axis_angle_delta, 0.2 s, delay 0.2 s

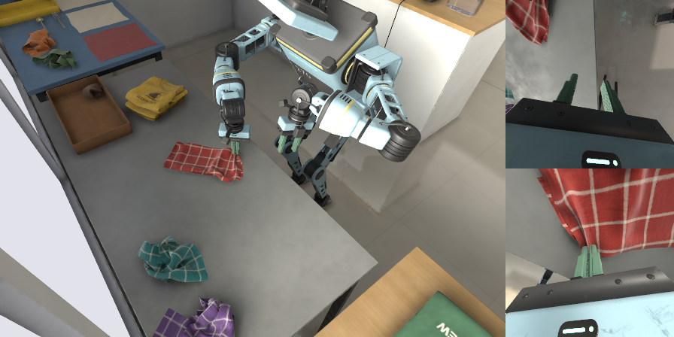R 562 75 18, 0 0 -100, 74 -67 0, 2. L 456 248 113, 25 1 -97, -92 30 -24, 44. Base. Camera 1034 831 954, -38 -52 -76, -81 59 0

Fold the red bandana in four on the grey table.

right position: -0.9 -3.3 0.0; rotation: -0.06 -0.01 1.00 8.4; gripper: 0.4
base: 0.0 0.0 0.0
